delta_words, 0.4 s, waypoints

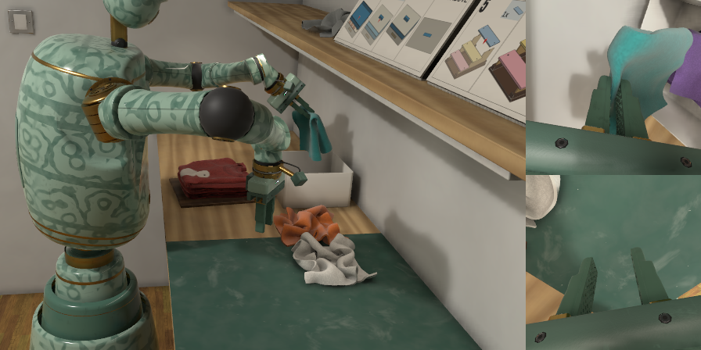R 33 561 1203, -1 100 1, -39 0 -92, 36. L 160 418 1699, 76 62 20, -60 78 -14, 8. Base. Camera 693, 2 35 94, 100 -5 0

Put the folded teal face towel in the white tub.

R down 1 near 1 L right 16 away 12 cw 2 tipright 1 close 2 B500500500
